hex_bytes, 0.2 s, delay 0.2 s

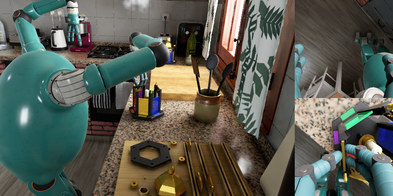R -32 437 1182, 6 100 -5, 71 -8 -70, 2, tips 0 -11 145, 12 8 147, -12 8 147. L -401 254 1375, 0 100 0, 58 0 -81, 126, tips 0 75 145, 12 -74 147, -12 -74 147. Base. Camera 580, 1 40 92, 100 -3 0

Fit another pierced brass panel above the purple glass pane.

7D190C63C80180A78FD678007C47FF8008487FF8008487FF800800800800800800000800800800800800800800800800800800800
